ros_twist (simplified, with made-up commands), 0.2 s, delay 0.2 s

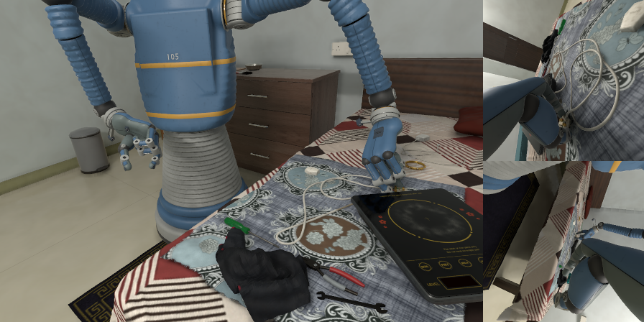R 536 -5 122, 83 31 -47, -39 92 -7, 33, tips 27 34 198, 27 116 200, 11 70 120, -19 65 107. L 470 862 32, 25 47 -85, -82 56 7, 18, tips 27 -44 198, 28 -106 200, 11 -69 104, -18 -67 92. Camera 1341 551 518, -89 -20 -41, -19 98 -6

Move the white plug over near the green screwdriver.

right_twist: {linear: {x: 0.000, y: 0.000, z: 0.000}, angular: {x: 0.00, y: 0.00, z: 0.00}}
right_gripper: {position: 0.034}
right_thumb: {thumb_x: 0.000, thumb_y: 0.000, thumb_z: 0.000}
right_index: {index_x: 0.000, index_y: 0.000, index_z: 0.000}
right_middle: {middle_x: 0.000, middle_y: 0.000, middle_z: 0.000}
right_ring: {ring_x: 0.000, ring_y: 0.000, ring_z: 0.000}
left_twist: {linear: {x: 0.024, y: -0.096, z: 0.105}, angular: {x: 0.00, y: 0.00, z: -0.15}}
left_gripper: {position: 0.004}
left_thumb: {thumb_x: 0.000, thumb_y: 0.000, thumb_z: 0.000}
left_index: {index_x: 0.000, index_y: 0.000, index_z: 0.000}
left_middle: {middle_x: 0.000, middle_y: 0.000, middle_z: 0.000}
left_ring: {ring_x: 0.000, ring_y: 0.000, ring_z: 0.000}
